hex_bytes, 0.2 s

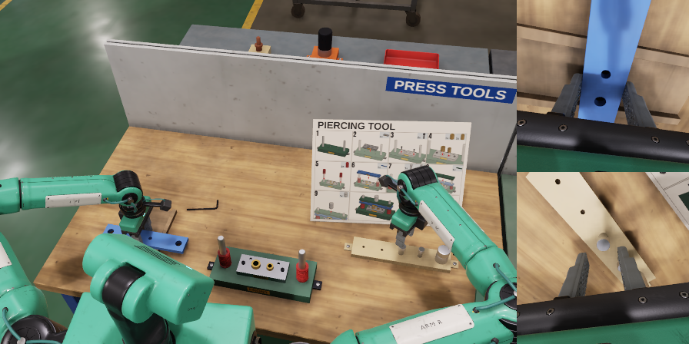R 315 1141 836, 0 100 0, 66 0 75, 36. L -397 1202 913, 0 100 0, -24 0 -97, 50. Base. Camera 1231, -4 72 69, 100 6 0

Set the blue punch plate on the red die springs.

7F8810844800800800AB3800800800800800800A37800800800
